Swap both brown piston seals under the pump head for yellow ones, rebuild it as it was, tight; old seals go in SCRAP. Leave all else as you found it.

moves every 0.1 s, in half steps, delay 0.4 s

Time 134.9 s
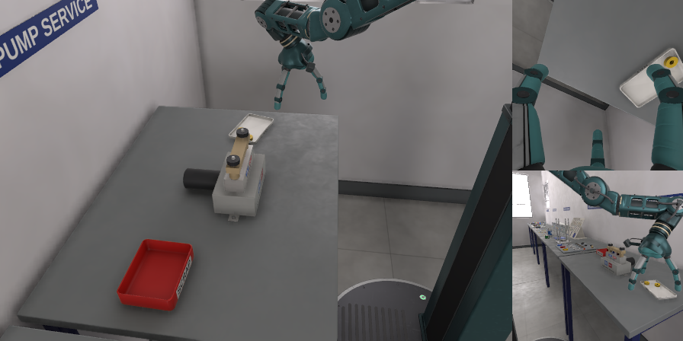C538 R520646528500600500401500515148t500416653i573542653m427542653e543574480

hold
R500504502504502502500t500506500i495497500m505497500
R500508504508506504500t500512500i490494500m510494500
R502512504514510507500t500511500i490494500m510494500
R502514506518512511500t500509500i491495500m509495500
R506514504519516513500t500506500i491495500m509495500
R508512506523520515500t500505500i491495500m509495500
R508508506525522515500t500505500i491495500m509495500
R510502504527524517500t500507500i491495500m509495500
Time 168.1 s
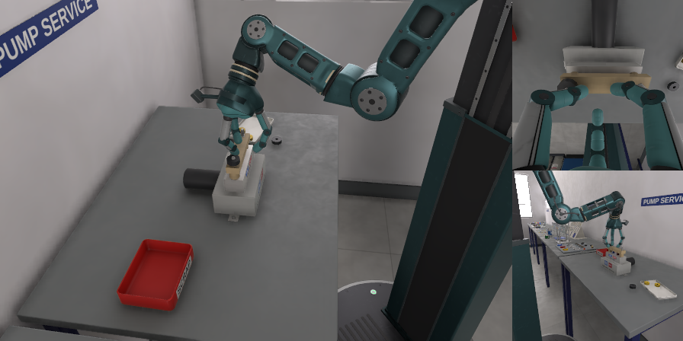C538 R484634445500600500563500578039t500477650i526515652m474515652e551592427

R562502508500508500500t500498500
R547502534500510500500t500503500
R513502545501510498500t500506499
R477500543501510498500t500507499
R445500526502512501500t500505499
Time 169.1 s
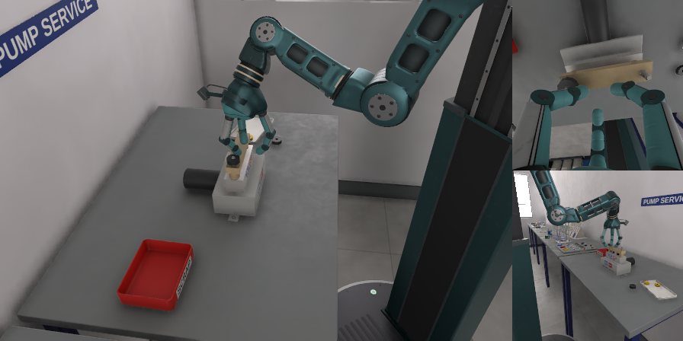C538 R486634444500600500575500566039t500478650i526515652m474515652e555594425

R562500498500508500500t500499500
R550500526500508500500t500502500
R518500542500510500500t500506499
R483500545500510500500t500507499
R450498532502512501500t500503499
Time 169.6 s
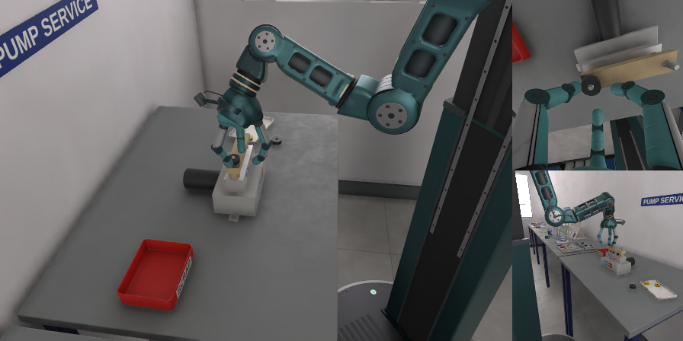C538 R487633435500600500581500558048t500464654i526515652m474515652e558595421

R438500505500512500500
R448500475500510500500t500494502
R473500454500510500500t500491503
R512500449500508500500t500491503
R544500459500508500500t500494501
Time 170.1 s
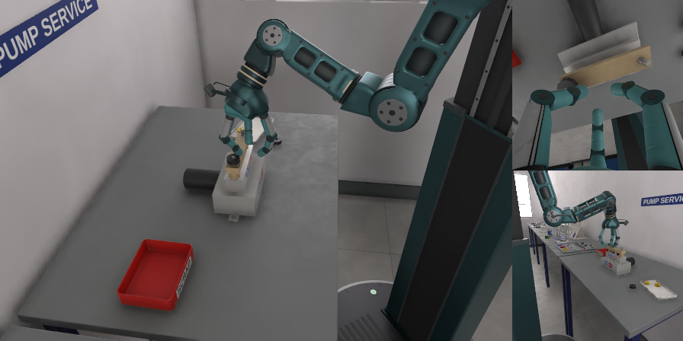C538 R487633443500600500586500551039t500477650i526515652m474515652e559595422

R558500487500510500500t500499500
R553500516500510500500
R526500538500510500500t500505499
R492500547500510500500t500507499
R454500543503512500500t500506499
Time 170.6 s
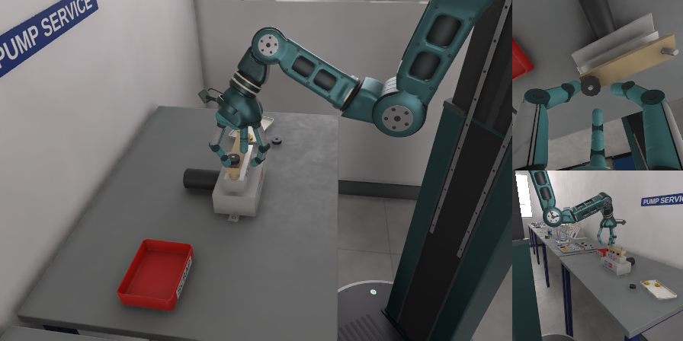C538 R487633434500600500590500543049t500463654i526515652m474515652e560596419

R437500520501512498500
R444500487500510500500t500495502
R463498459500510503500t500490503
R503500447502510501500t500490503
R538502451500508500500t500493501
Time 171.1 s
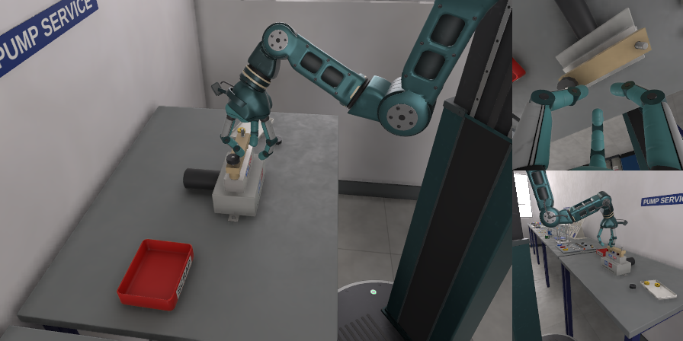C538 R489633441501600500594499535039t500478650i526515652m474515652e562596420

R557500475500508500500
R556500505498510499500t500503499
R531500532498510499500t500506499
R499500547500510500500t500507499
R463500545502510501500t500504499
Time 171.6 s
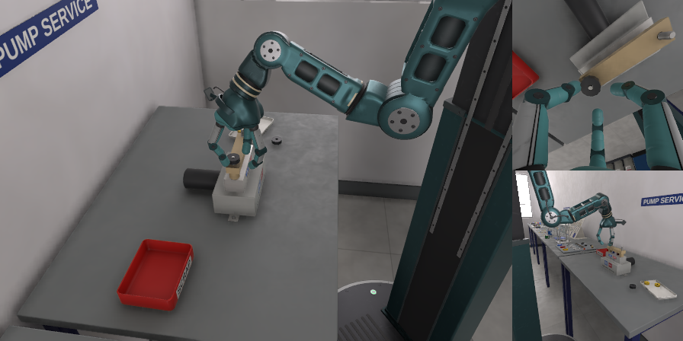C538 R487633432500600500596500527049t500463654i526515652m474515652e562596418

R441500528501510498500
R442502496500510500500t500495502
R454502467500510500500t500491503
R471506462t500494502
R481506475502502501500
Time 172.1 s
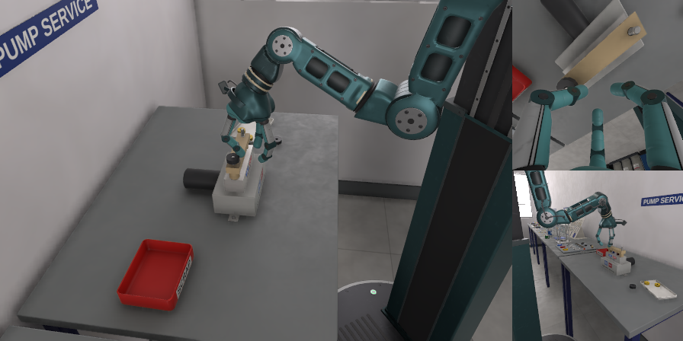C538 R490633440500600500598500518039t500477650i526515652m474515652e565597418

R490502490t500501500
hold
hold
hold
Rt500504499i498499500m502499500
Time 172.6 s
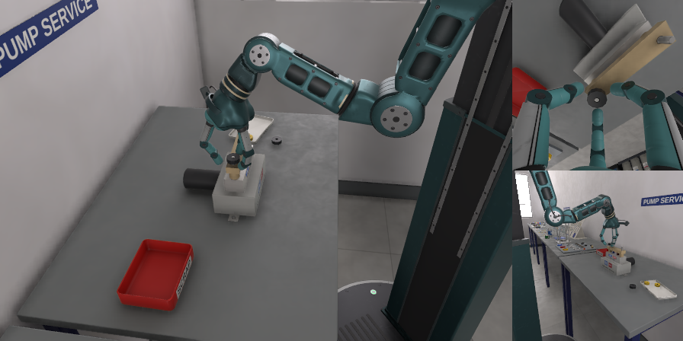C538 R481634434500600500599500513045t500468653i526515652m474515652e558595418

Rt500506499i496498500m504498500
R503502500m504498500
R502502501t500504500i496498500m504498500
Rt500504500i496498500m504498500
Rt500504500i496498500m504498500
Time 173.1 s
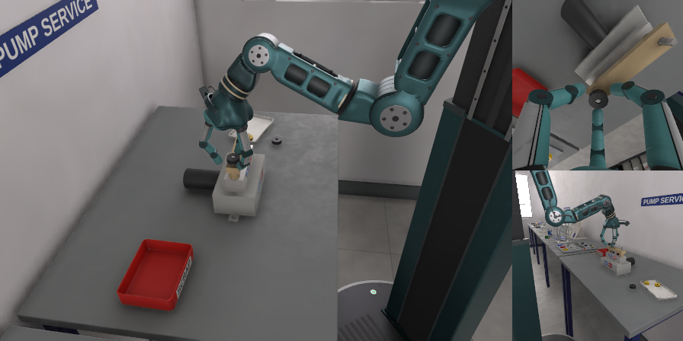C538 R480634435500600500599500513042t500472652i525515652m475515652e558595418

Rt500504500i496498500m504498500
Rt500504500i496498500m504498500
Rt500499500i499499500m499500500
Rt500504498i494497497m506496497
Rt500509496i488493494m513493494
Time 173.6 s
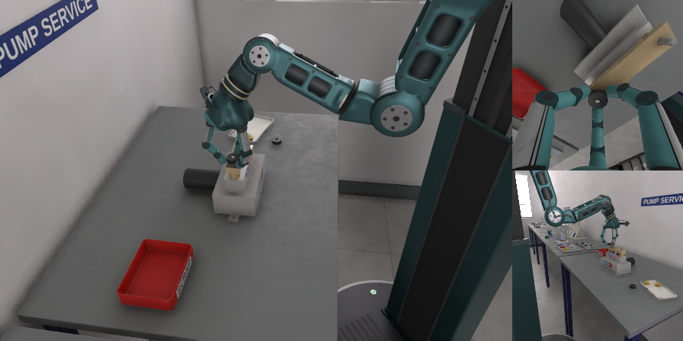C538 R480634435500600500599500513028t500479652i519511652m480512652e558595418

Rt500511495i487492493m515492493
Rt500508497i490494495m511494495
hold
Rt500508497i489494495
hold
hold
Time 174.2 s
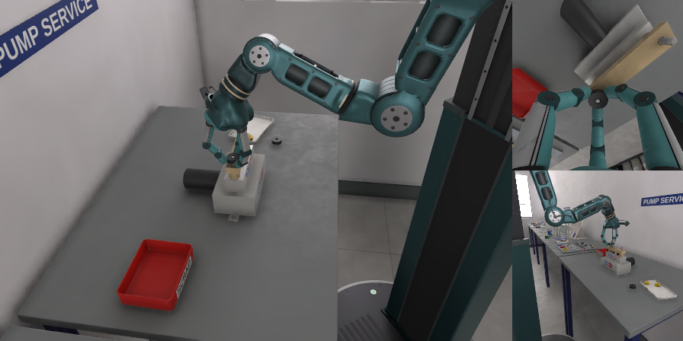C538 R480634435500600500599500513024t500481652i518510652m482510652e558595418

hold
R500500500500494500500
R500498500500468500500
R500496500500446500500
R499488502500454500500t500509496i489493494m511493494
R499480502500474500500t500510495i487492493m513492493
R500472500500486500500t500511495i486492493m514492493
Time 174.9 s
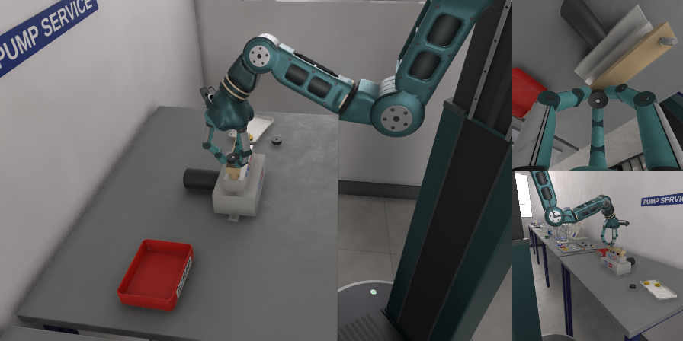C538 R480634435500600500599500514024t500480652i518510652m482510652e558595418

R501466496500490500500
R498472483i486491492
R494486465
R492512448498502499500
R490536434498506499500
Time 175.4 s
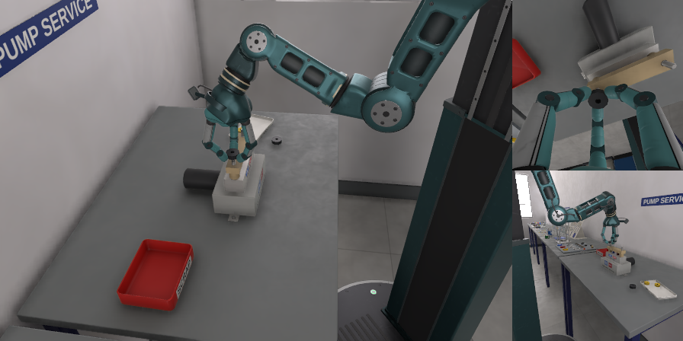C538 R480631435500600500589500545024t500481652i518510652m482510652e555594421

R489558429500508500500
R490574431500508500500
R492586441500508500500t500511495i485491492m515491492
R492590451499508502500i485491492
R493594460499508502500i485491492
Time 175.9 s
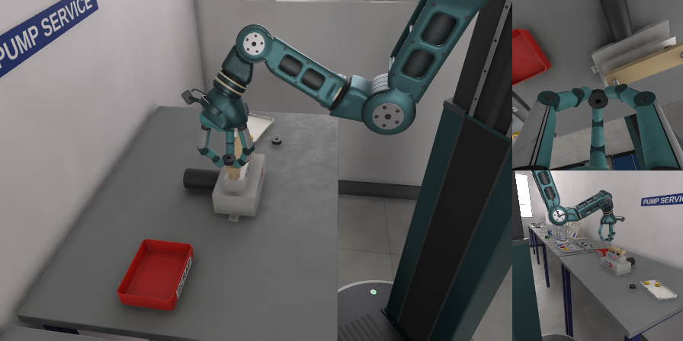C538 R479630424500600500589500545024t500481652i517510652m482510652e555594418

R494592468500506503500i485491492
R497578480500504503500
R499560492
R500542497499502502500
R501528498
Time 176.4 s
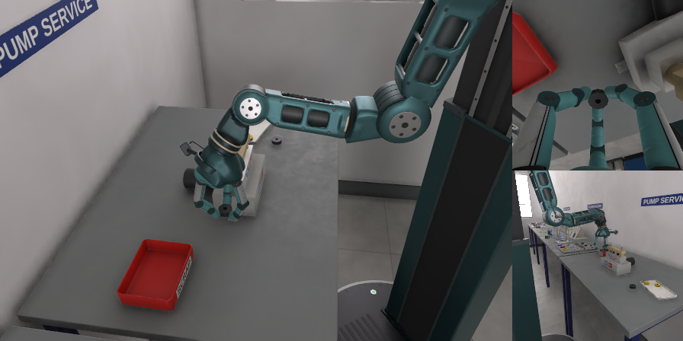C538 R476653409501600500592499539023t500481652i517510652m482510652e558595413

R500514500
hold
hold
Rt500509496i489493494m511493494
Rt500503499i496497499m504498499
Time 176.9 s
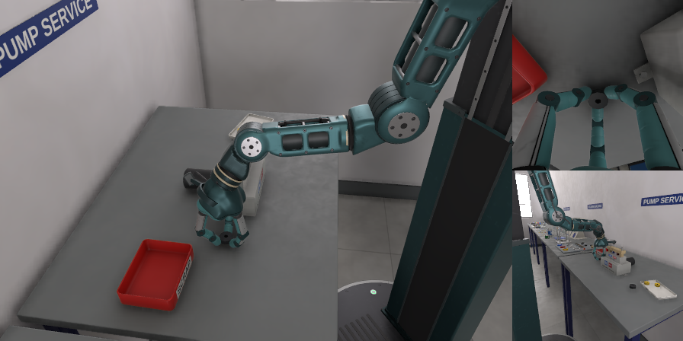C538 R476668407500600500593500537023t500481652i517510652m482510652e557595413

Rt500499500i501500500m499500500
Rt500499500
Rt500499500i502501500m498501500
Rt500498500i502501500m498501500
Rt500494500i505503500m495503500
Rt500486500i512507500m488507500
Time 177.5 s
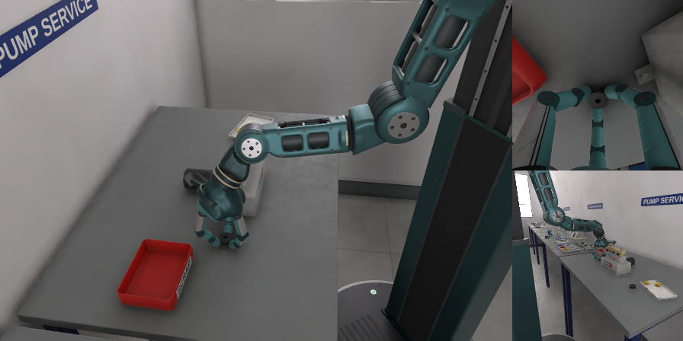C538 R476668407500600500593501537026t500479652i518511652m481511652e556595413

Rt500481500i516509500m484509500
Rt500483500i516509501m484509501
Ri512507501m488507501
Rt500501501
Rt500505501
Ri502501501m498501501
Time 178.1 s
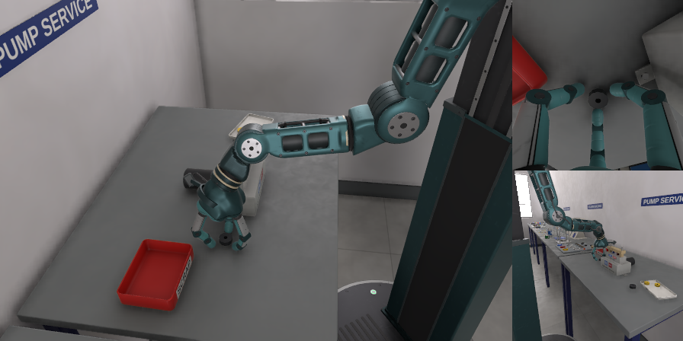C538 R476668407499600500593501537050t500466652i528516651m472516651e556595413

Rt500503500i501500501m499500501
Ri498499501m502499501
Ri497498501m503498501
Ri496498500m504498500
Ri495497500m505497500
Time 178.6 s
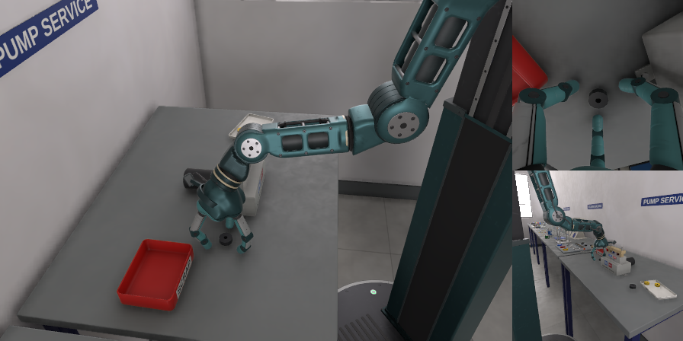C538 R475668407499600500593501537067t500462653i538522652m462522652e556595413

Rt500502499i497498499m503498499
R502502501t500507498i491495498m509495498
R502492501t500512497i485491496m515491496
R503476500t500497501i500500501m500500501
R509462502500502500500
R516454505500506500500m493504502
R525440517500512500500
R534428528500516500500
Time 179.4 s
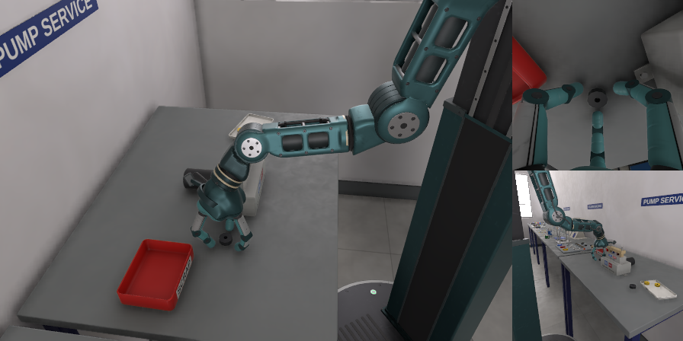C538 R476667407500600500593500537046t500470651i527516651m472516651e557595413

R534420541501520498500
R529418550500524497500
R521420561500528497500
R514426571501528498500
R506434580501528498500
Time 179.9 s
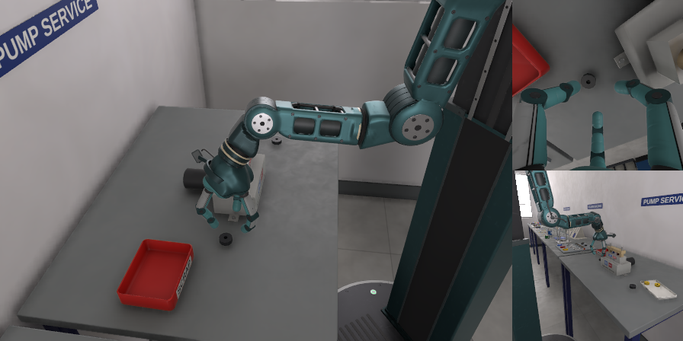C538 R481653410499600500596501529058t500463653i532519653m468519652e564597413

R500442586500528500500
R496462588500524500500
R492484582501520498500
R493510568501516498500
R493530552501512498500
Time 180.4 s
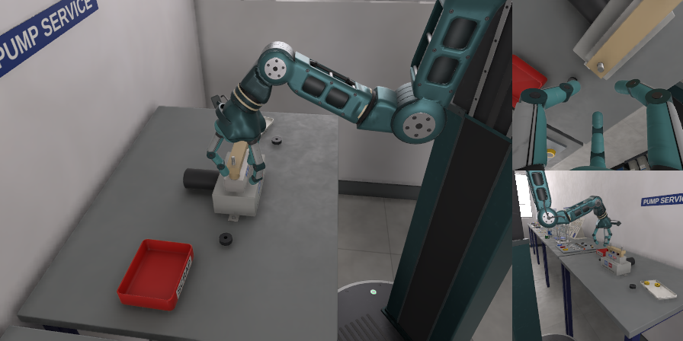C538 R486633427500600500600500505058t500463653i532519653m468519652e565597415

R495546529503508500500
R499550512502504501500
R500542503502502501500
R500530500
R501516498
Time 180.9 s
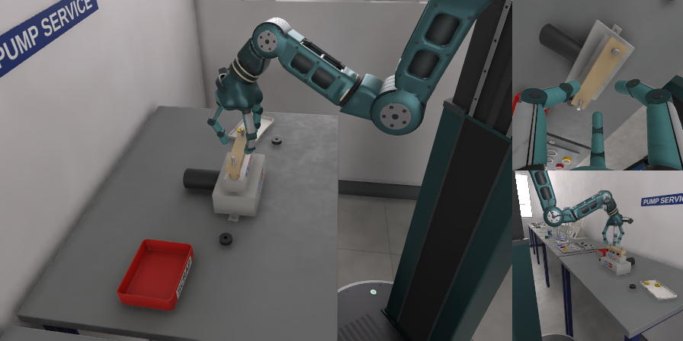C538 R485631447500600499599499488058t500463653i532519653m468519652e559595420

hold
R500500500
hold
Rt500503500i497498500m502499500
Rt500509500i492496500m507496500
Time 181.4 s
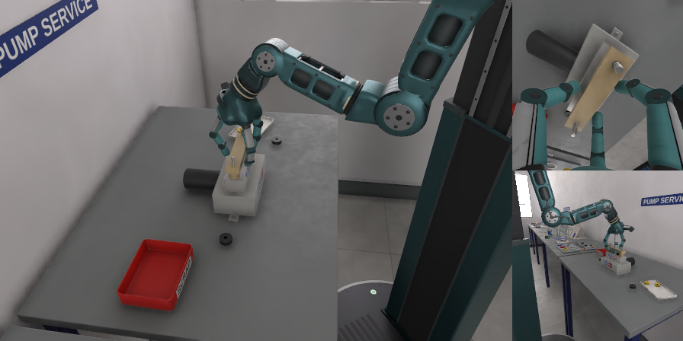C538 R485640448500600500599500485058t500463653i532519653m468519652e561596419

Rt500503500i498499500m502499500
R499500502t500505499i493496498m507496498
Rt500510496i487492495m513492495
Rt500515495i481489492m519489493
Rt500514495
Rt500515495i488493495m511493496
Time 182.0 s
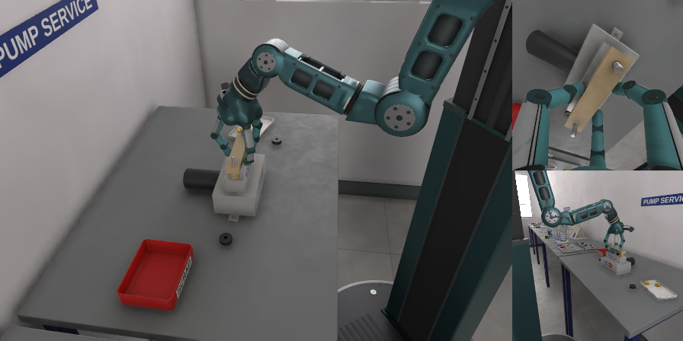C538 R485640448500600500599500485048t500468653i528516653m472516652e561596419

Rm509494496
Ri490493496m509494496
Ri491493496m509494496
Ri491493496m508493496
Ri491492495m508493496
Ri491492495m508493496
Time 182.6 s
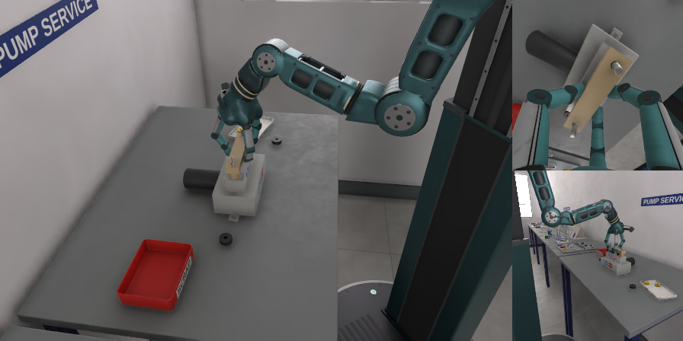C538 R485640448500600500599500485034t500470652i520511650m481511650e561596419

R498498499i491492495m508492496
R498490499i492491495m508492496
R498480499i492491495m507492496
R499464502t500516494i492491495m507492496
R499450502i492491496m507491496
R499442502i493490496m507491496
R500440500i493490496m507491496
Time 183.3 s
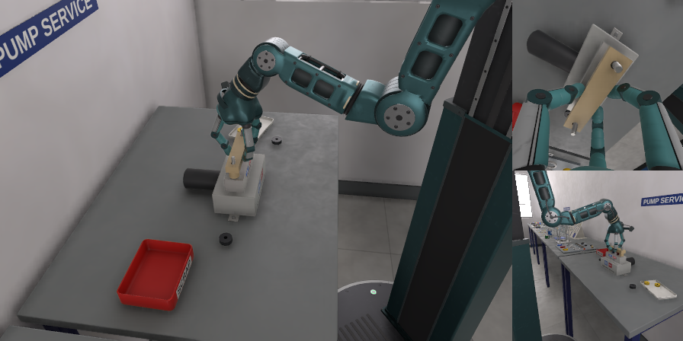C538 R485639448500600500599500485034t500470652i520511650m480511650e561596419

R504450501i493490496m506491496
R510468503i493490495m506490496
R527488511i494489495m506490496
R547508521i494489496m505490496
R564530534i495489496m505490496
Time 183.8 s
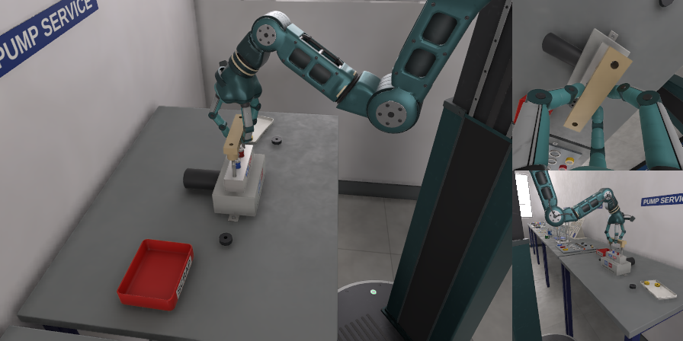C538 R485626448499600500599501485034t500470652i519511650m481511650e558595421

R574544545i495489496m505490496
R573556553i495489496m505490496
R569564558i495489496m504490497
R561568562i495489496m504490497
R554570567i496489497m504490497
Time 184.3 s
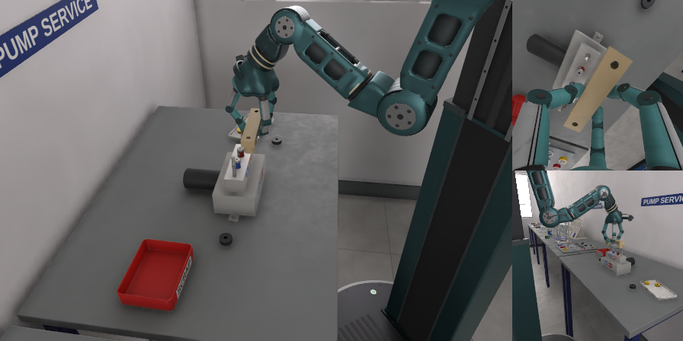C538 R496627454500600500599500485033t500470652i519511650m481511650e563596420

R548570572t500515495i488493495m511493495
R545568573
R540562569
R536556561
R525544542
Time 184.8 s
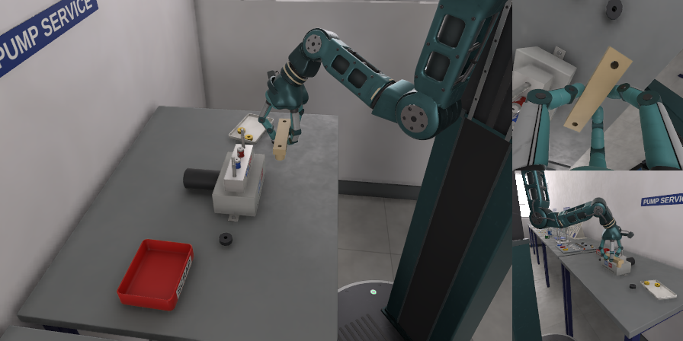C538 R513645471500600500599500485034t500470652i519511650m481511650e572597418

R517536523
R508530509
R502524501
R500514500
hold
